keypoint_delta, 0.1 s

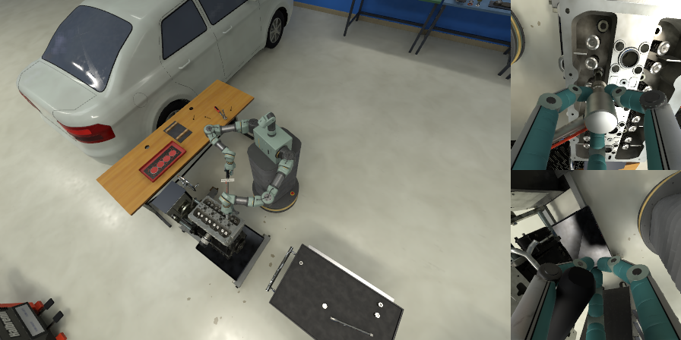R -364 1631 910, -17 97 -15, 98 17 -3, 5, tips 0 -11 146, 9 5 147, -9 5 146. L -341 1554 508, -12 98 -15, 0 -15 -99, 15, tips 0 21 146, 11 -6 145, -13 -5 145. Base. Camera 2515, -7 87 49, 100 9 0

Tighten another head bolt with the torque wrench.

R558505499501502505492500501t499522489i500500499m500500500 L501500499493499492502503511t501465477i471529467m527517478 B500500500
